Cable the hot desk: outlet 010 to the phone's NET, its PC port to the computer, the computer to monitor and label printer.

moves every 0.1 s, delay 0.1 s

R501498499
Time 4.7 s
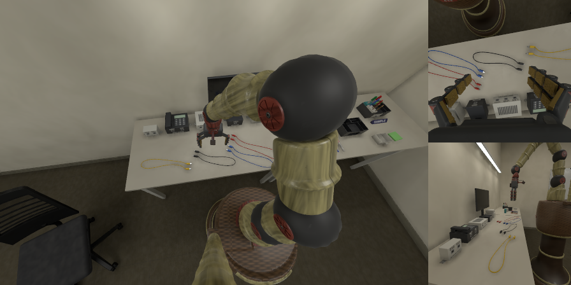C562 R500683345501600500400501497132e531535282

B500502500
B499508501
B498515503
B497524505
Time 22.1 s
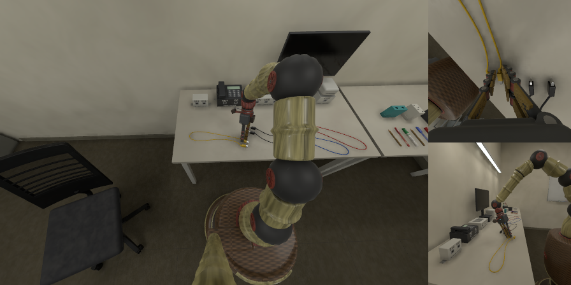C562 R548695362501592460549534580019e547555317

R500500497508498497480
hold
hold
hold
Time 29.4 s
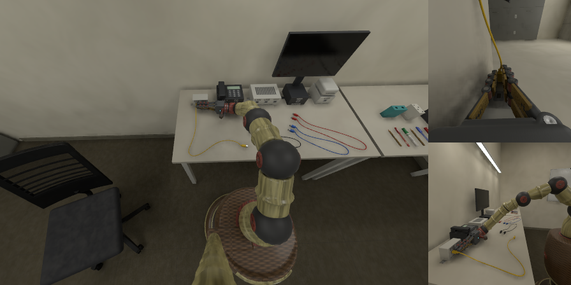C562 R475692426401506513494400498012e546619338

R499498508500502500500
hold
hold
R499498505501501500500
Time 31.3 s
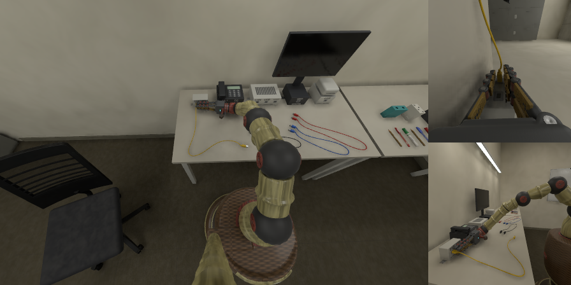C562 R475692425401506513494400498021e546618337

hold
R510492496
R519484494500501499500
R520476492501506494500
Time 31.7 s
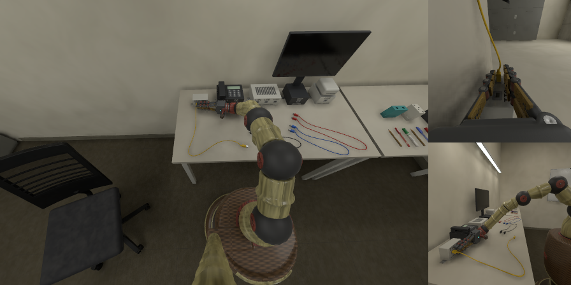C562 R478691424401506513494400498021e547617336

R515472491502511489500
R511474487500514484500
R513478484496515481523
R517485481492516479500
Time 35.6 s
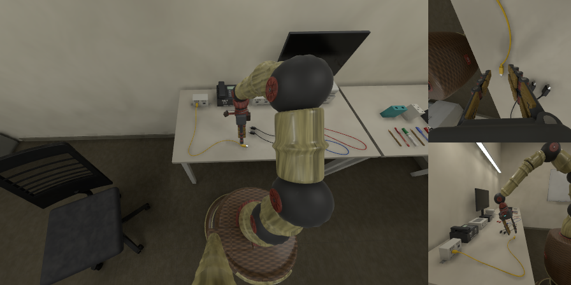C562 R543684356515593465516532593044e542547303

hold
hold
R503504498500505500486
R505510497499509499500
R506516496499513499500
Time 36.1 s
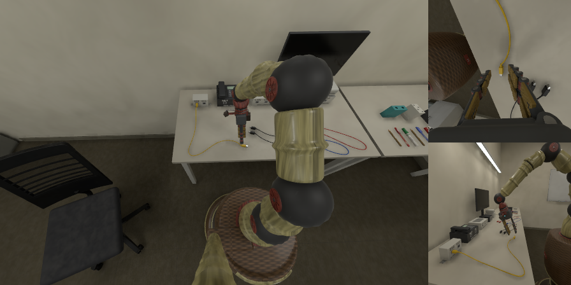C562 R543684356514593465518532593044e542548304

R506517496499513500500
R505516494499510500500
R504513494500504500500
R502508495
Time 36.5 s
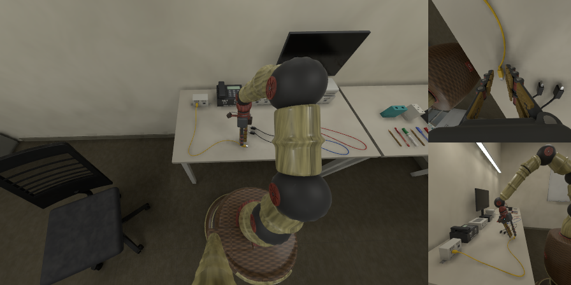C562 R545691355509592461533534588030e544551308

R501505495501500500494
R500504496
R499505495
R499506495
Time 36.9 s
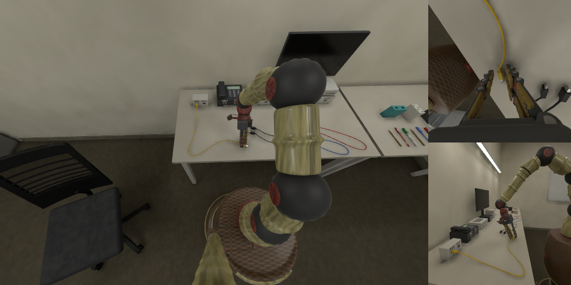C562 R545694353509592462534533588030e544552309

hold
R500504495497499500476
R500504495
hold
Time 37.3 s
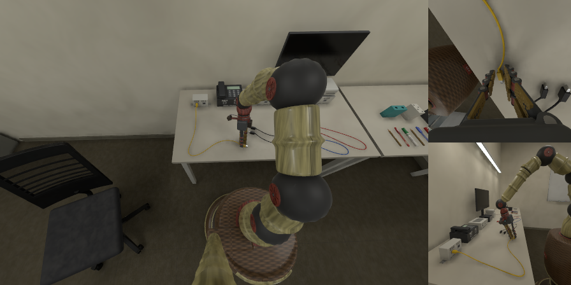C562 R545695354509593463534532588021e544552309

hold
hold
hold
hold
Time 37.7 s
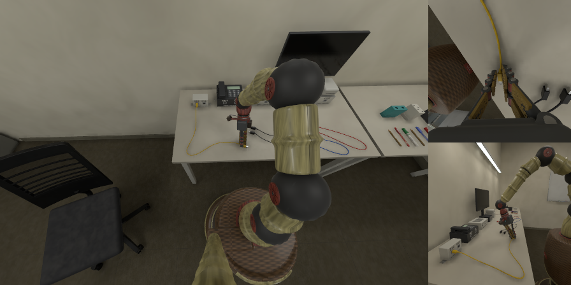C562 R545695353509592462534533588013e544553310

hold
hold
R500502497500500501510
hold
R500502497502500500500
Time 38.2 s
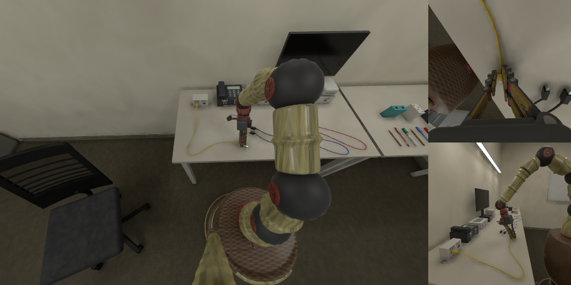C562 R545695353509592461534534588012e544553310

R500501496506500498500
R500501496507500498500
hold
R501501498501500500495
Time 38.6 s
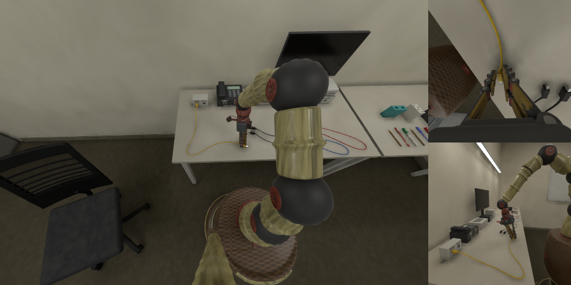C562 R545695353511594467534528590018e543550306

hold
hold
R500500497499500500477
hold
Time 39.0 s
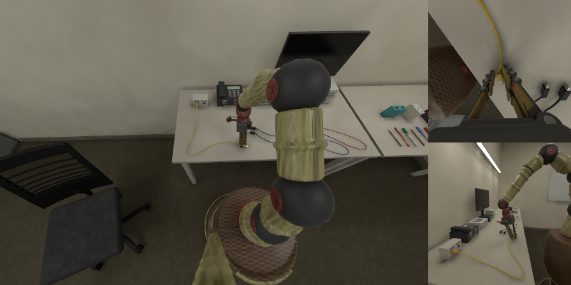C562 R545695353511594468534526590022e543550305

hold
hold
hold
hold
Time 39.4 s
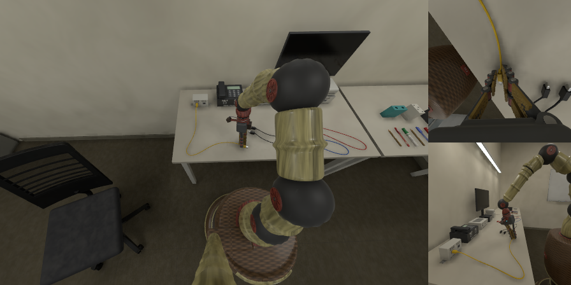C562 R545695352511594468534527590013e543550306

hold
hold
R501493499
R501484499501500500500
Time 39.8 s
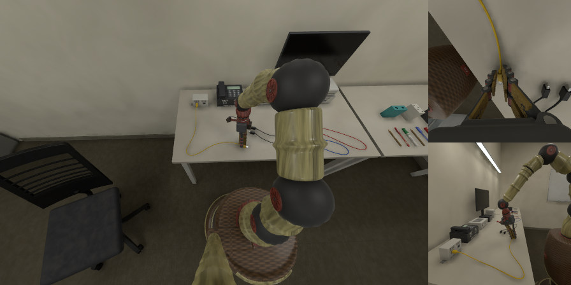C562 R545695352511594468534527590012e543550306

R501476503504496499500
R501474506507490498500
R500475515511484498500
R500478523514479499500
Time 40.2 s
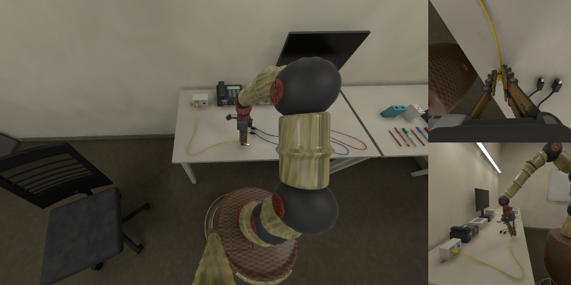C562 R545688353514595473529522593012e543546299

R500485530514476500500
R500491534514475502500
R500496536513476504500
R500497536513476507500
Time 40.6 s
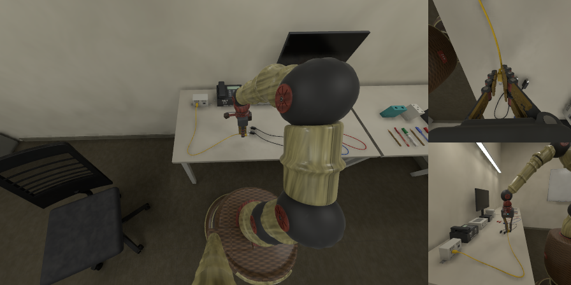C562 R544682365518598496498504600012e542542292

R499498534512476510500
R499498533512477512500
R499498531512479513500
R500498528513481513500
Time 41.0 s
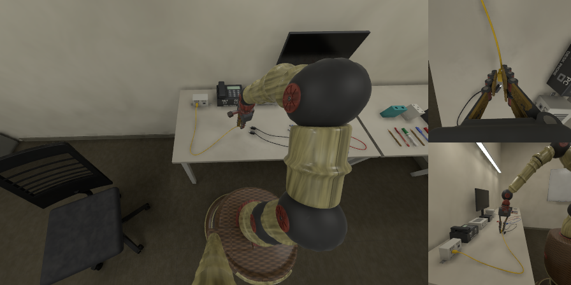C562 R544681379504599516467486593012e546541291

R500498526513483513500
R500497524513484513500
R499497525513484514500
R498497526515483516500
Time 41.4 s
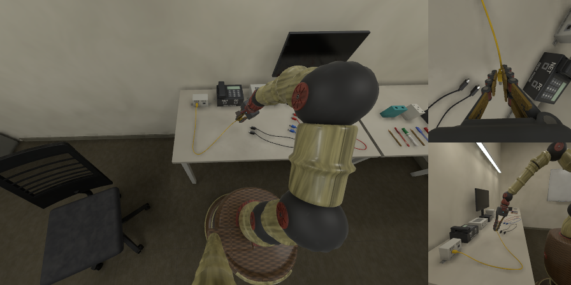C562 R543681390481593530449464578012e551544293

R496498527516483517500
R493499526516483518500
R488500522516482518500
R482502516516482518500
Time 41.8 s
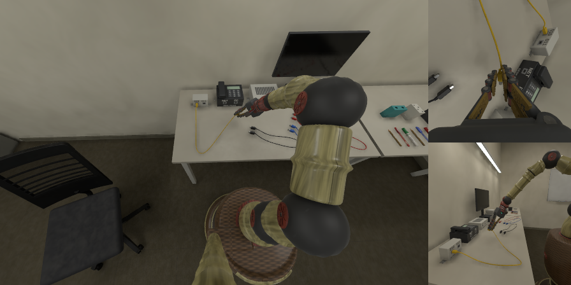C562 R541681401454579540444439556012e558555297

R478504510515482518500
R476506505514481518500
R477507505512481518500
R481510508510480518500
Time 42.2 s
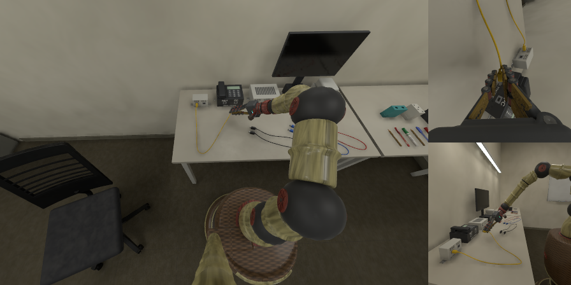C562 R532683406427557537450418528012e564569308

R486511512508481518500
R493511514506482516500
R497508515504486513500
R499504515502492508500
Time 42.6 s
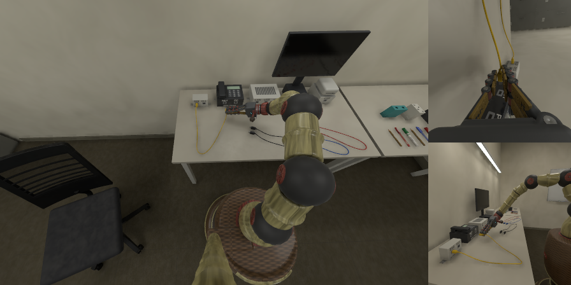C562 R526688410409535521465406506012e570589324

R499501514
R499499508
R499498502500500500500
R500499499
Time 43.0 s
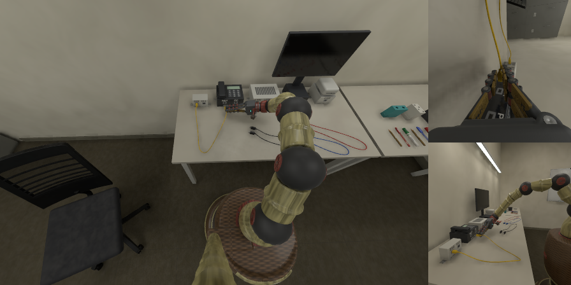C562 R526690415405528514472404502012e571598330

hold
hold
R499499503501500501500
R499501507
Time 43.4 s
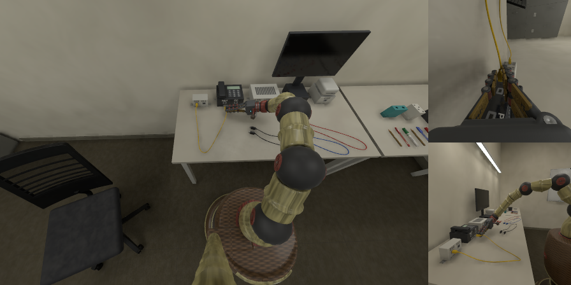C562 R526690415405528514472404503012e571598331

R499503511501500502500
R499503514502501503500
R499502513502501503500
R499500509
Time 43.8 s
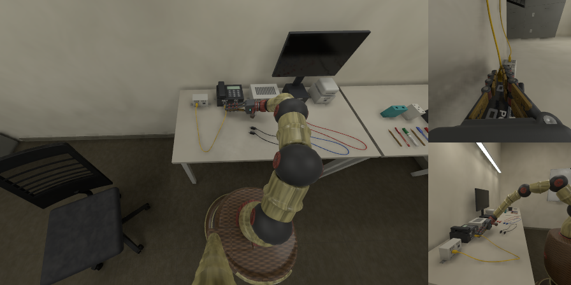C562 R526691420404525514474403501012e572603334

R500498506
R500497505
R499498504
R499499505
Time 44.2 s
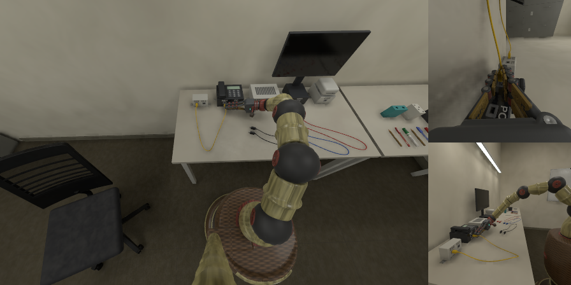C562 R526692423404524515476403500012e572606335

hold
R500499502
hold
hold
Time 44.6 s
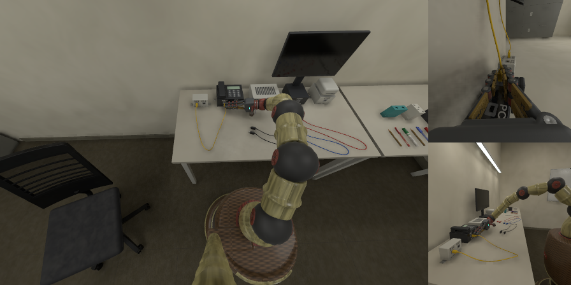C562 R525692425404524515476403500012e572607337

hold
hold
R499499503
R499499507500502499500
R498499509
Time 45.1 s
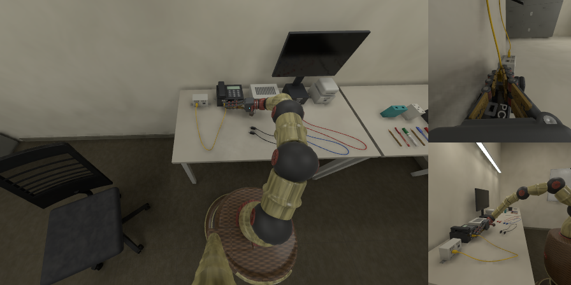C562 R525692426404524515476403500012e572607337

R498499510500503500500
R498499511
R498499510500503499500
R498499508
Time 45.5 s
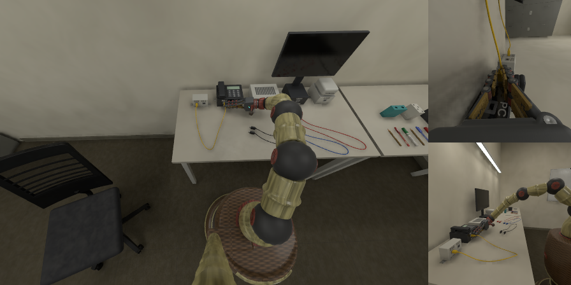C562 R525692428404523515477403501012e571609339

hold
hold
R498499505500502499500
R499499503500500499500
R500499500
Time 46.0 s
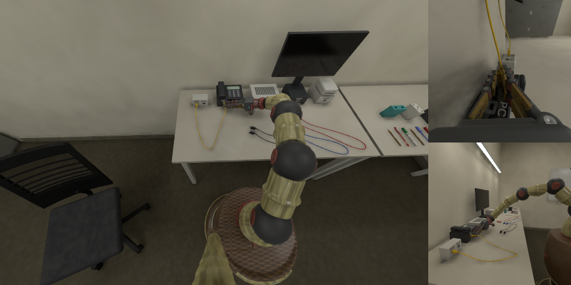C561 R525692428404523515477403501012e571609340

R500499498501501499510
hold
R500499498500501499500
hold
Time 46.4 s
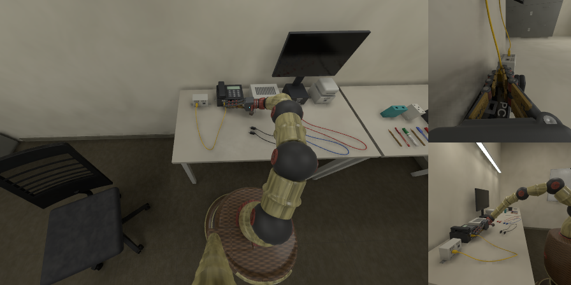C562 R525692427404523515476403500012e572608337

hold
hold
hold
hold
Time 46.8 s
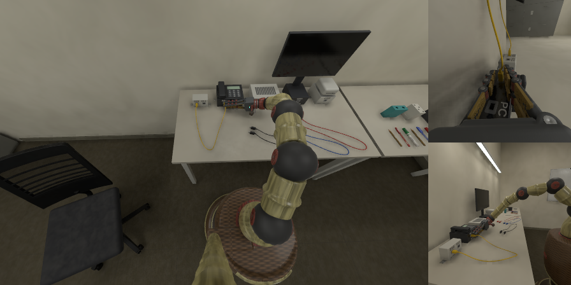C562 R525692426404524515476403501022e571608337

hold
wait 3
R499498498
hold
R499498499
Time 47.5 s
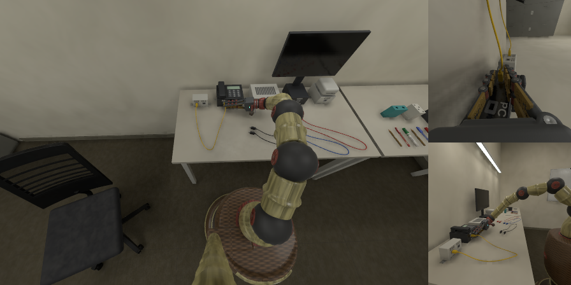C562 R525692426404524515476403501022e571607337

hold
hold
hold
R509490496
R518480492500499499500
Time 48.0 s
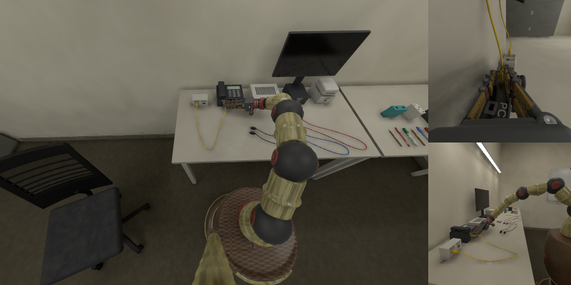C562 R525692426404524515476403501022e571607337

R524466486501495492500
R524460481501490484522
R534466475502486479500
R545482470503485476500
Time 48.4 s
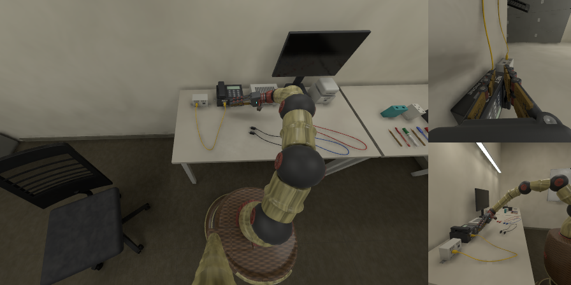C562 R535679420407537507463407497022e574596332

R555494469505484476500
R557497470506484476500
R558500469507484476500
R557499469508484476500
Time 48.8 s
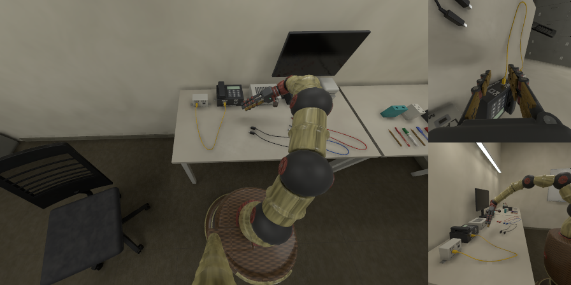C562 R556677409424564494438424480044e576584326

R557499469510483477500
R557499469511483477500
R557500470513484478500
R557499470514484479500
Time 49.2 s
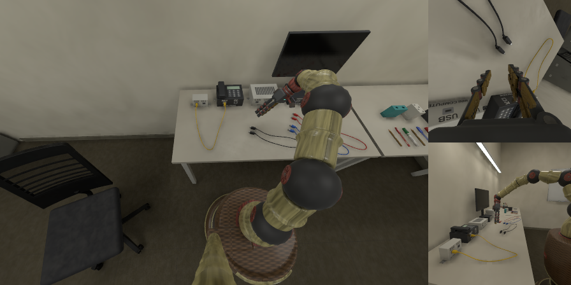C562 R579677396449585490425450456044e577574317

R557499470515484480500
R557498470515483481500
R556498471517483482500
R556498471518484483500
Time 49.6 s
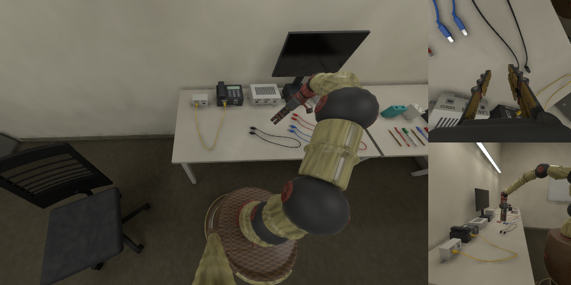C562 R602677385473596501429481432044e577564303

R556498471519484484500
R555499472519484485500
R549502477517486487500
R540507482515488489500
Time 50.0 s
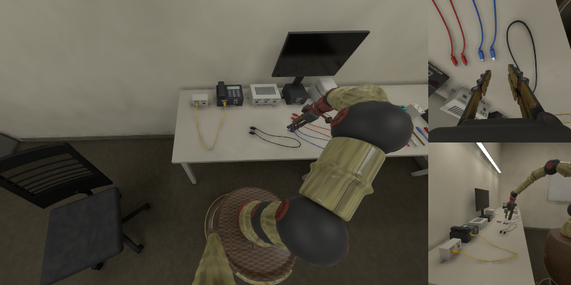C562 R624677375489597523445514417044e576559287

R525512492510492493500
R511514499505496496500
R502509502
hold
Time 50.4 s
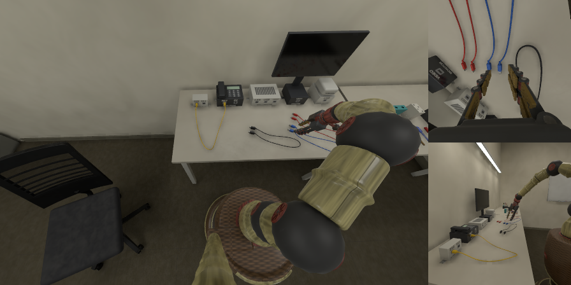C562 R633683372494594534455528415044e578561282

hold
hold
hold
R499506502501504500486
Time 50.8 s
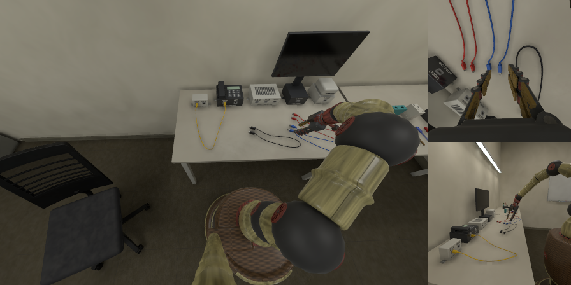C562 R633683372494594534455528415044e578561282

R499513503501509500500
R498519504500513501500
R498520505500514501500
R498518506500509500500
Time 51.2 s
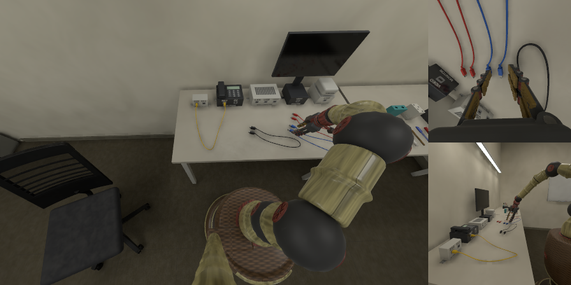C562 R633689374498594535444528422043e579562283

R498514505501504500500
R499508503
R500505501500501500494
R501502502
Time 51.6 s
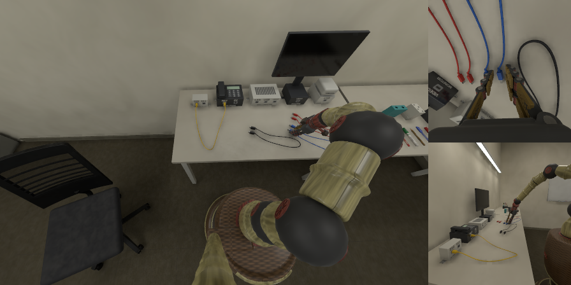C562 R632695376500594535440528425029e580565286

R502503503
R502503502501500499476
hold
hold
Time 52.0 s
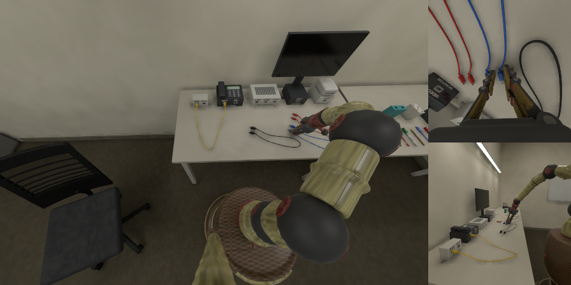C562 R633695377501594535439528426018e581566288

Re496517495
Re496516495
hold
hold
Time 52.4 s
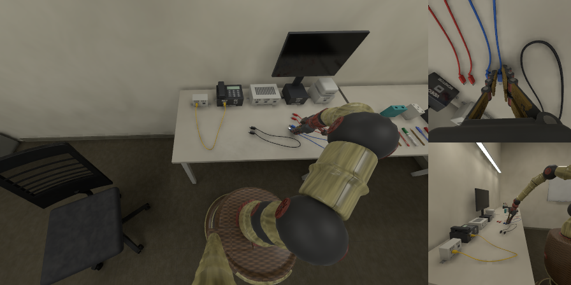C562 R633696377501594535439529426012e580567287

hold
hold
hold
R498492499
R497483500
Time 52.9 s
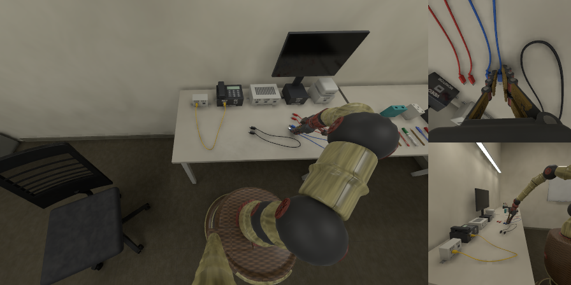C562 R633696377501594535439529426012e580567287

R492470505
R484464510
R468471522
R455483533
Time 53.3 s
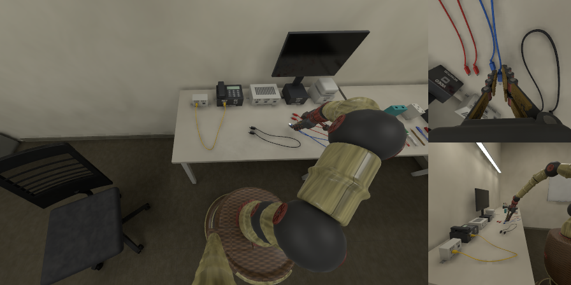C562 R629685380501593535439529426012e577563285

R447495539
R448498539499500502500
R455498533494504506500
R462498525488509511500
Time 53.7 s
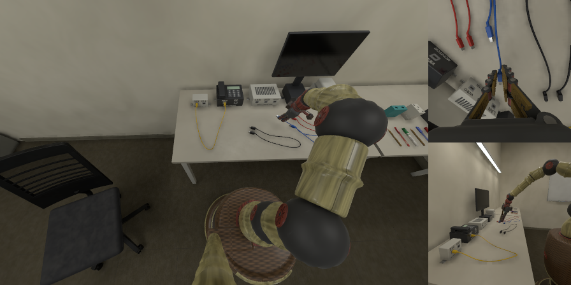C562 R609683395500594533439526426012e571561291

R467499519484512515500
R467500515483513517500
R467500512483514518500
R465500509483514519500
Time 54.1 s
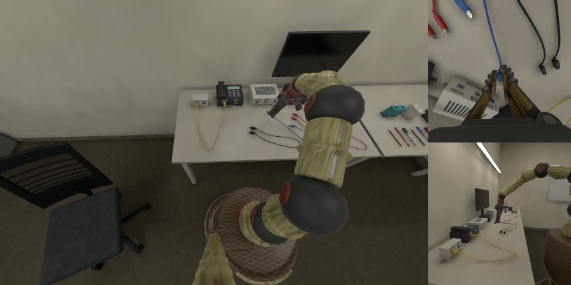C562 R596683403485598513424497435012e571565305

R464500505484514520500
R464501502485514521500
R463501500486514523500
R463501500488514524500
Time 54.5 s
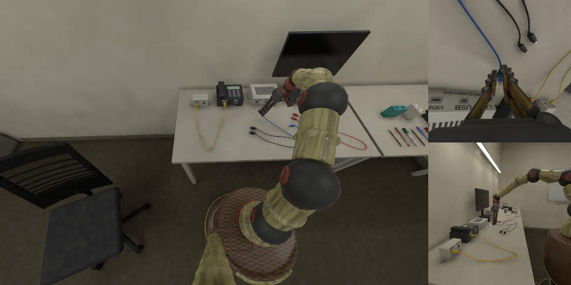C562 R581684405461592496418464455012e574573317

R463500500489513524500
R463500500490513524500
R463500500491513525500
R463501500492514526500
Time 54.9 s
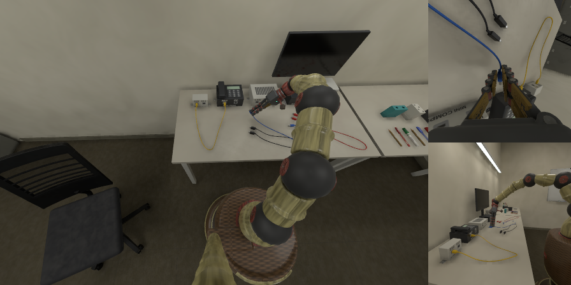C562 R566685405433574493429434477012e578581324

R463500501494514526500
R463501501495514527500
R465503505497514527500
R469507509498513526500
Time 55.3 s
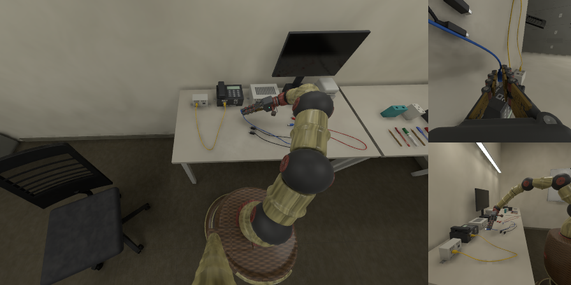C562 R551686406411546502454411496012e581588327

R480510514500512524500
R492510518501511520500
R499508519501507513500
R500503518
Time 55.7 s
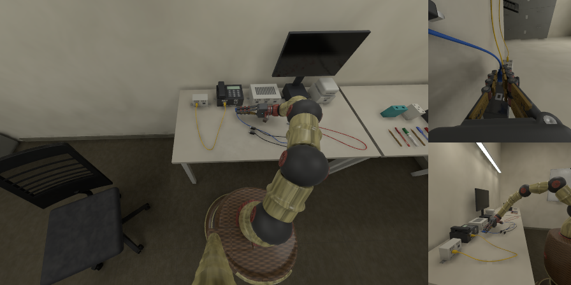C562 R544690412403518515482402502012e583602331

R500500511
Re496514495
R500498499
R499497499501501500500
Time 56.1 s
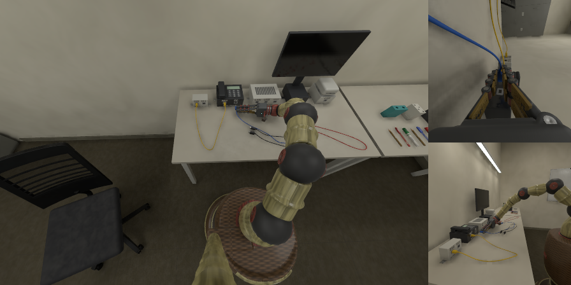C562 R544691416403516517485401502012e583608333

R499498500
hold
hold
hold
